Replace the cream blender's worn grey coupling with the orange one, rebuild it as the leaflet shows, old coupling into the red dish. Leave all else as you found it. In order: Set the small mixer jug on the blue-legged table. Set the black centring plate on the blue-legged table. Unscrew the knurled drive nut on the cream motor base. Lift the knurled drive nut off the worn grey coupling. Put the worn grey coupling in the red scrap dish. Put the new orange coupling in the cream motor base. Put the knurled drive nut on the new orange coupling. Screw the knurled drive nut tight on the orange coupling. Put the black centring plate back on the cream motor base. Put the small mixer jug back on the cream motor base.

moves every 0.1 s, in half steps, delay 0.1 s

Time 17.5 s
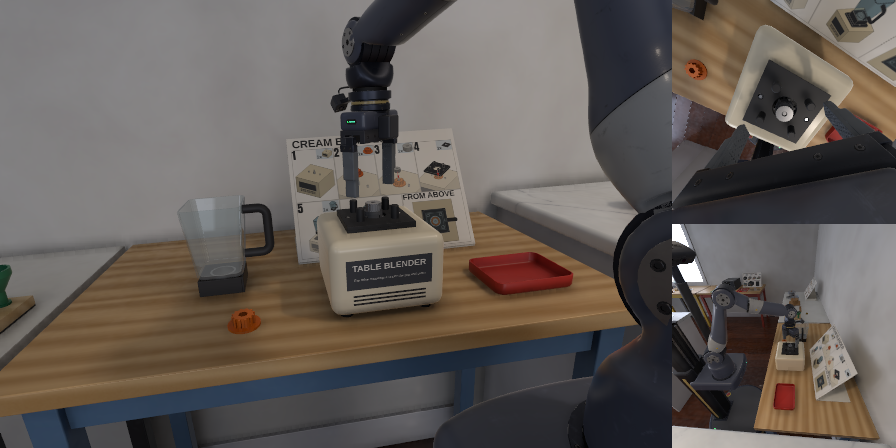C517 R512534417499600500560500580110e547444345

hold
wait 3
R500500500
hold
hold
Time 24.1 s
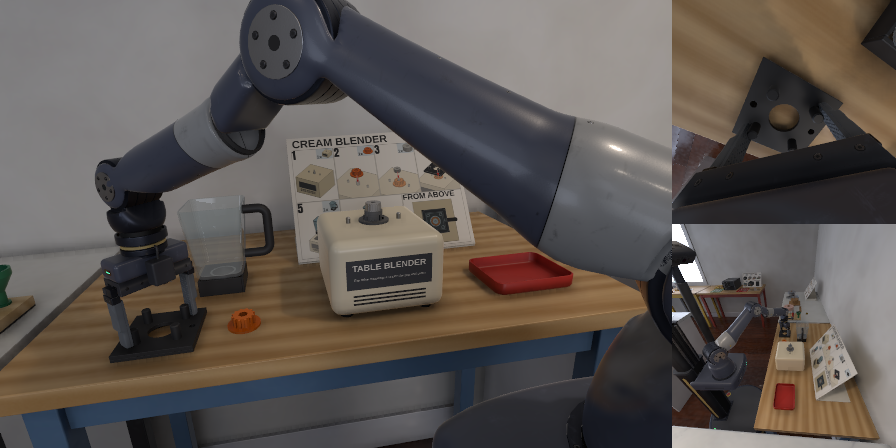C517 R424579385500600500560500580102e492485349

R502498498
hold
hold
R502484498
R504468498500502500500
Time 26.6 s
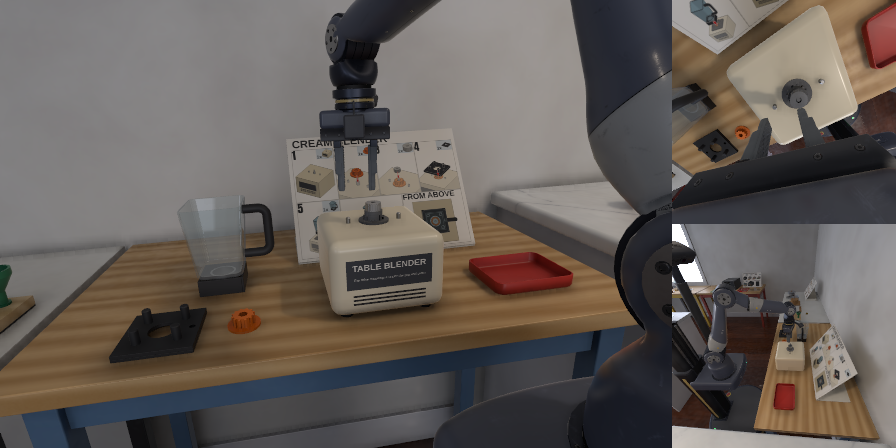C517 R509534415500600500599500487040e546444345

R516506503
R506502500500502500500
hold
hold
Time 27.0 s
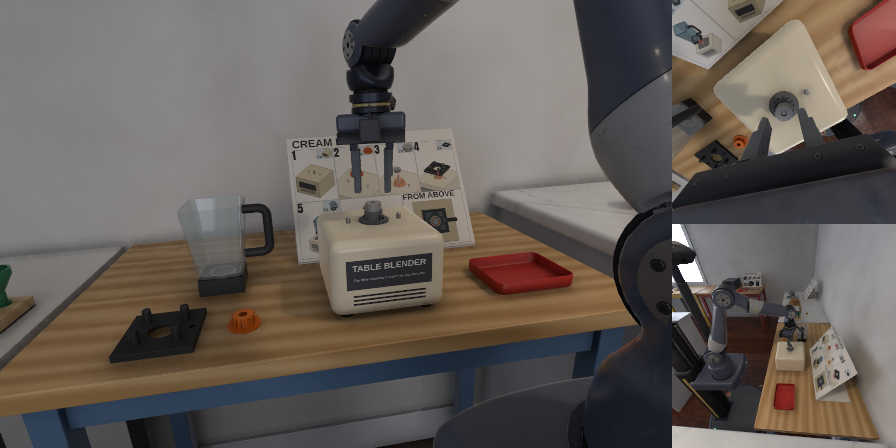C517 R512535417500600500599500483040e546444345

R500504498
R500512498
R502524498
R502530498
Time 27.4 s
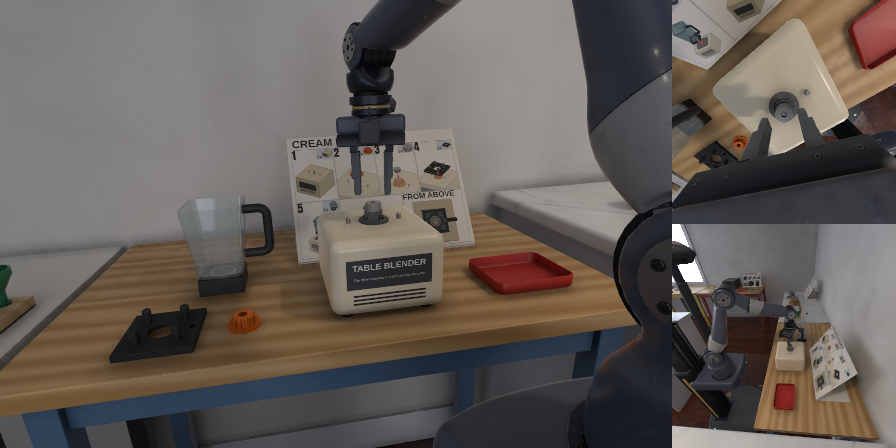C517 R512537416500600500599500483040e546445346

R502526498
R500518500500500500460
R500508500
hold
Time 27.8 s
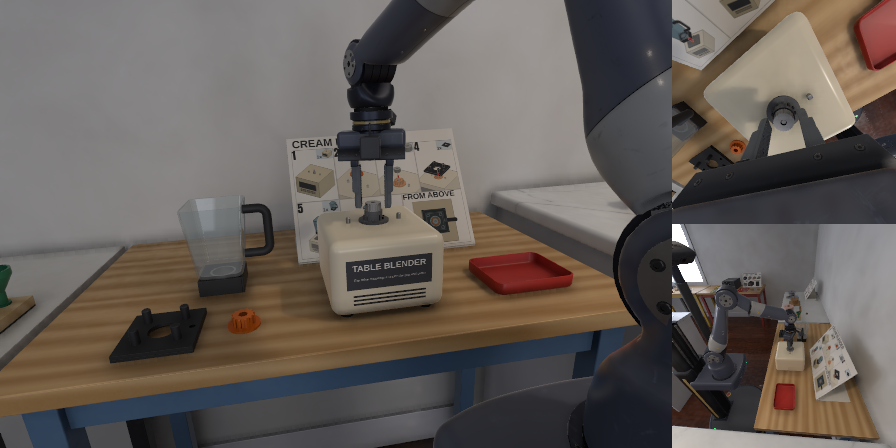C517 R512542416500600499599500483037e545446348

R502498498
hold
hold
R502498498502492500500
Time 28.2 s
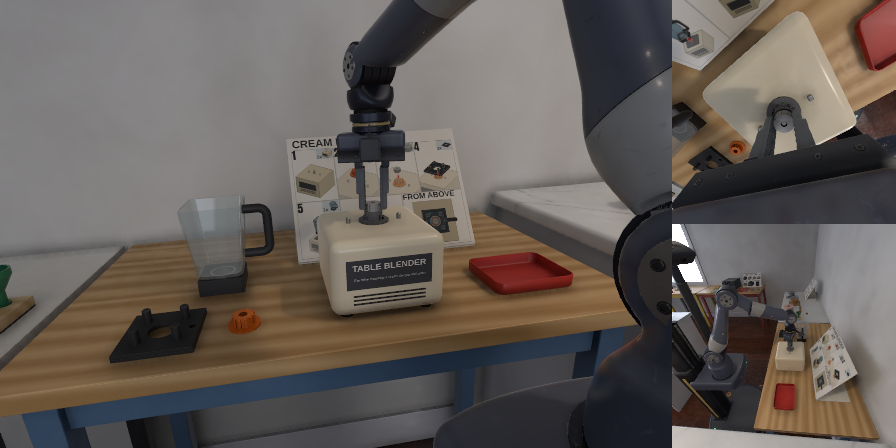C517 R512542417500600499599500483026e545446348

R502498498502450500500
R502498498500406502500
R502498498500388502500
R502496498500386502500
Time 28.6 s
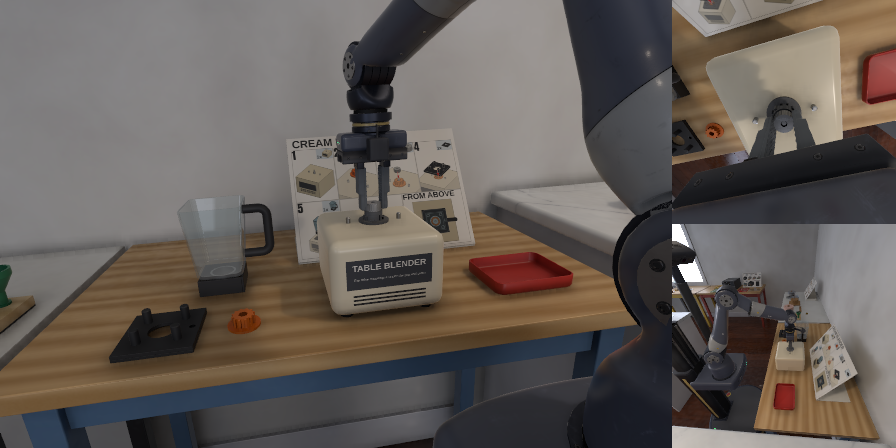C517 R512542417500600500591500540026e545446348

R502496498500384502500
R502496498500384502500
R502496498500386502500
R502496498500386502500
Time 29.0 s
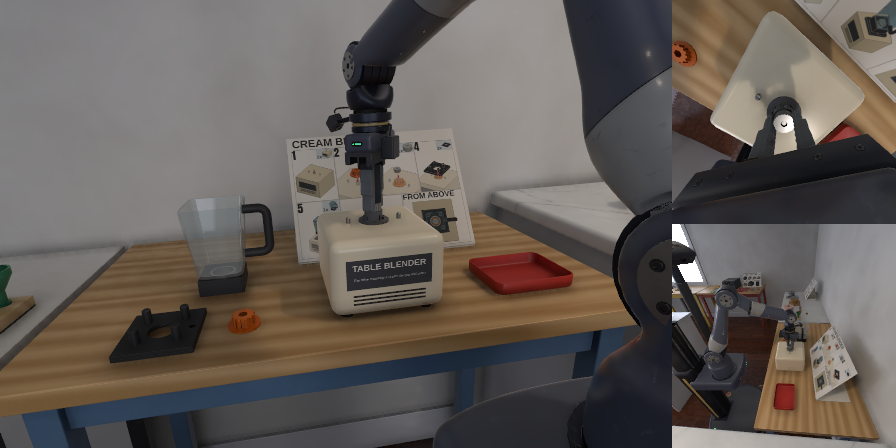C517 R512542416501600500538500593026e545446348

R502496498500384502500
R502496498500386500500
R502494498500384500500
R502494498500384500500
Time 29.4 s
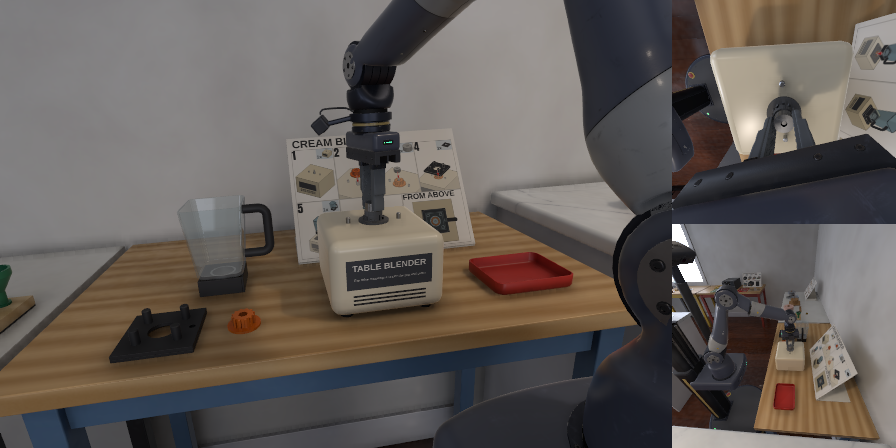C517 R512542416500600500452500588026e545446347

R502494500500386500500
R502494500500384500500
R502494500500386500500
R502494500500392500500
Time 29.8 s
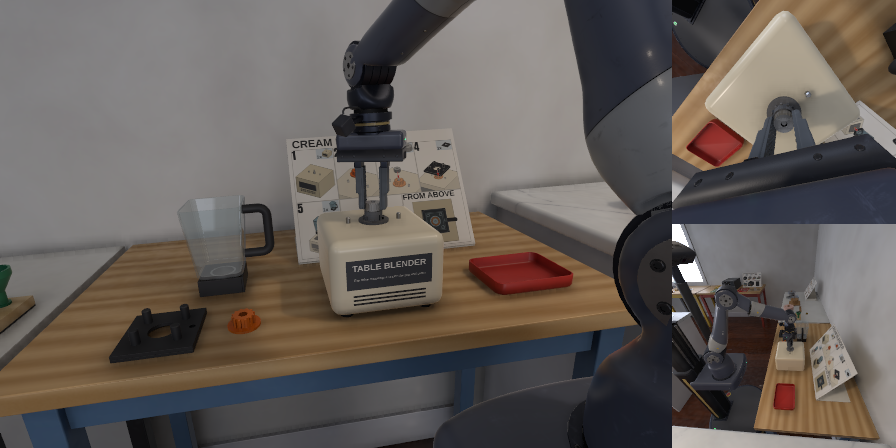C517 R512542416500600500400500508026e545446347

R502494500500432500500
hold
hold
R502494500500500500500
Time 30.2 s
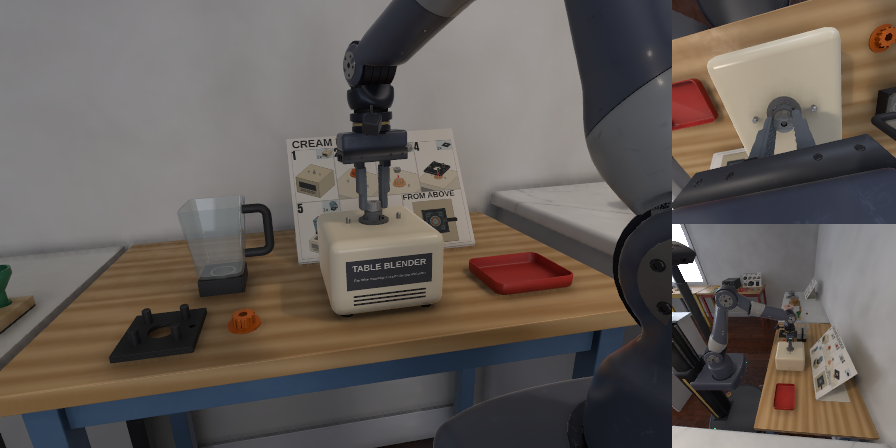C517 R512542416500600500402500478026e545446347

hold
R502494500500500500510
R502494500500502500509
R502496498
hold
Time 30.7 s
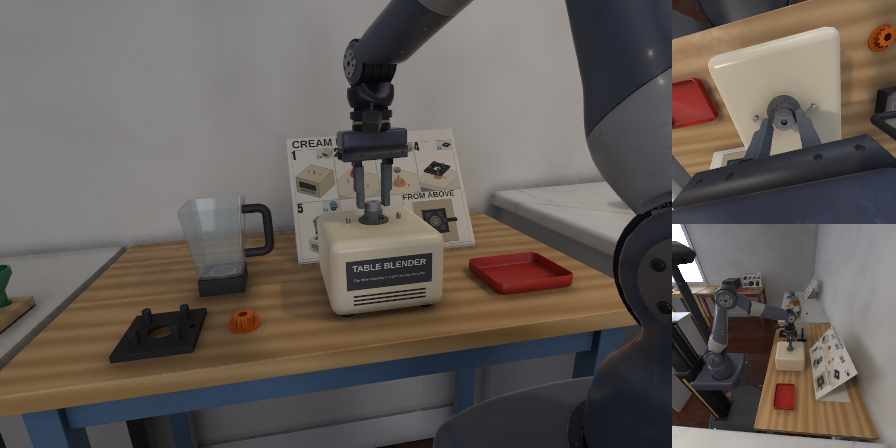C517 R512541417500600500402500478035e545445347

R500500498500508500500
R500500498500548500500
R502500498500590500500
R502498498500610500500
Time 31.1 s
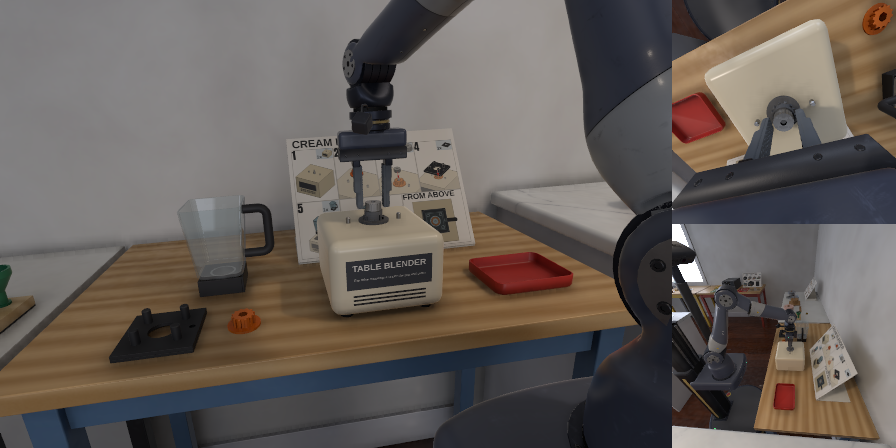C517 R512542416500600500401500514035e545446347

R502498498500614500500
R502500498500614500500
R502500500500612500500
R502500500500612500500
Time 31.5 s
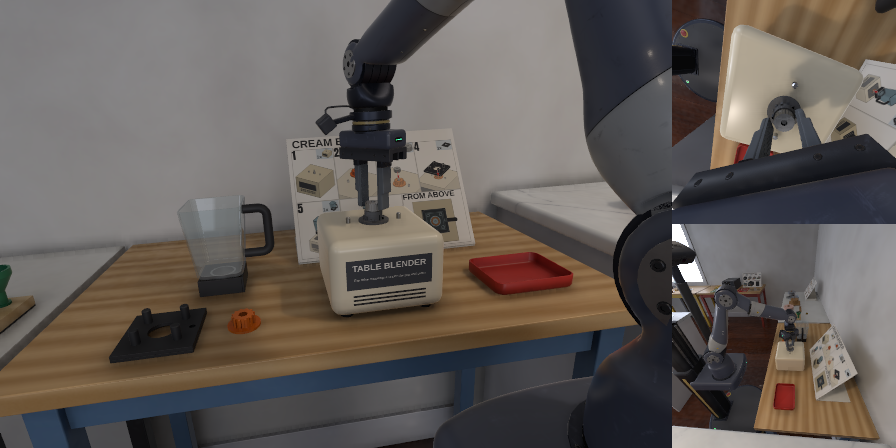C517 R512542416500600500446500584035e545446347

R502498498500616500500
R502498498500614500500
R500498498500612500500
R500500498500614500500
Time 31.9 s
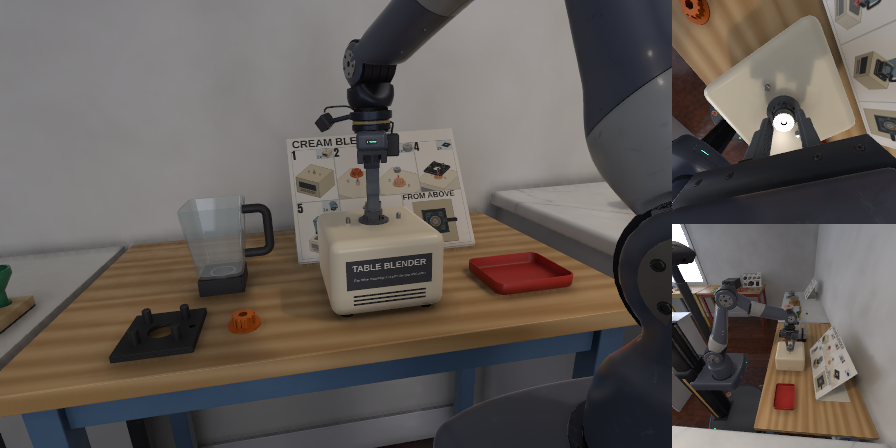C517 R512542416500600500531500595035e545446347

R502500498500612500500
R502500500500612500500
R502500500500614500500
R502498498500614500500
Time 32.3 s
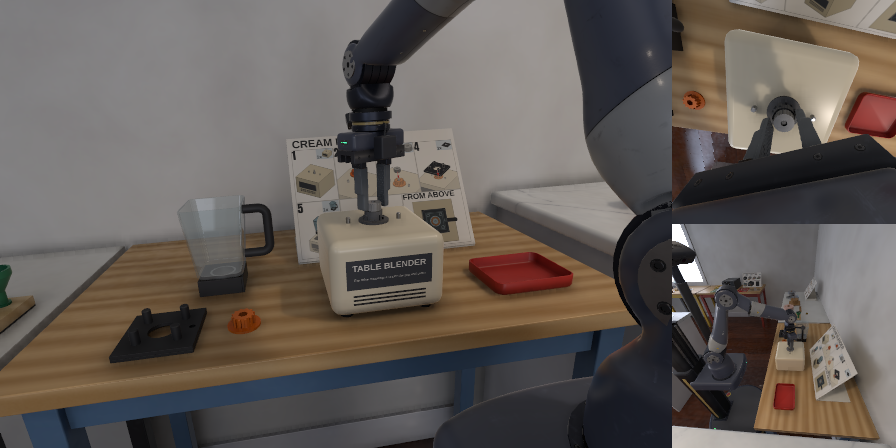C517 R512542417501600500592500538035e545446348

R502498498500614500500
R502498498500616500500
R500500498500612500500
R500500498500612500500
